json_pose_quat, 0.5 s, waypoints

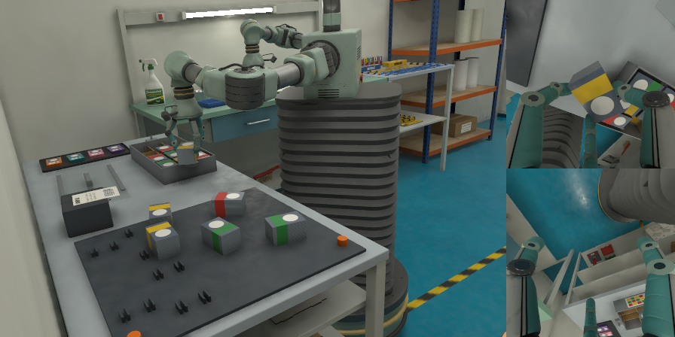R 384 -203 199, 0 0 -100, 10 100 0, 142, tips 0 -82 147, 71 41 147, -71 41 147. L 397 425 130, 0 0 -100, 96 29 0, 63, tips 0 43 147, 32 -18 146, -32 -19 146. Base. Camera -178 1504 478, 31 -89 -34, -95 -31 -8
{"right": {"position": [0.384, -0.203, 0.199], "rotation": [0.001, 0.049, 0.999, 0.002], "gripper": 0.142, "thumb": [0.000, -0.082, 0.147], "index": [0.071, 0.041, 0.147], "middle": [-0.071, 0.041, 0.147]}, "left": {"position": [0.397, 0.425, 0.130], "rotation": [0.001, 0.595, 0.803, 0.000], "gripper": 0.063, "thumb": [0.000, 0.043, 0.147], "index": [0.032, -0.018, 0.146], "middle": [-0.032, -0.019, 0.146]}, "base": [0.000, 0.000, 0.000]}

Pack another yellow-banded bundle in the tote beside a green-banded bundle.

{"right": {"position": [0.385, -0.203, 0.199], "rotation": [0.001, 0.048, 0.999, 0.002]}, "left": {"position": [0.496, 0.240, 0.127], "rotation": [0.003, 0.361, 0.933, 0.004], "gripper": 0.047, "thumb": [0.000, 0.033, 0.145], "index": [0.031, -0.011, 0.145], "middle": [-0.031, -0.011, 0.145]}}
